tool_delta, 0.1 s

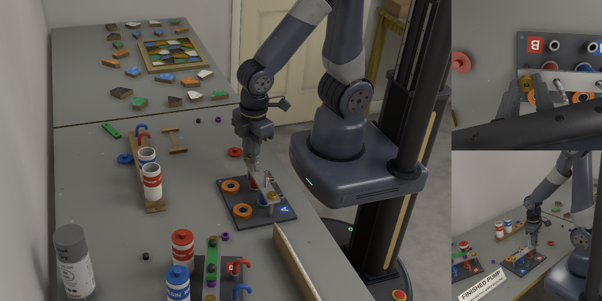R 79 721 1011, 0 100 0, 60 0 -80, 21. Base. Camera 808, 1 57 82, 100 -2 0

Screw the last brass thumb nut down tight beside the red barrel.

R500501500500500503491
